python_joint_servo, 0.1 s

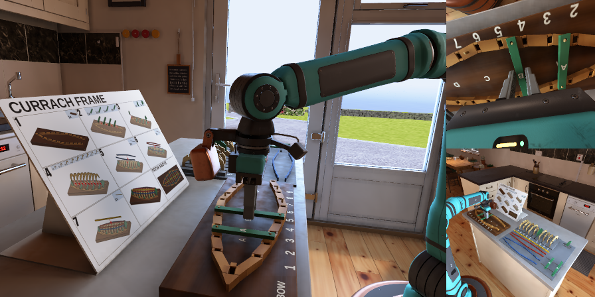R joints -26 1 103 0 76 29, 602 269 52, 0 0 -100, 5 100 0, 21. Camera 573 828 309, 15 -96 -23, -99 -16 3
arm.servo_j([-0.462, 0.023, 1.795, 0.000, 1.321, 0.509])
arm.gripper.move(0.021)

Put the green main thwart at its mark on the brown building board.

arm.servo_j([-0.461, 0.021, 1.785, 0.000, 1.333, 0.509])
arm.gripper.move(0.029)
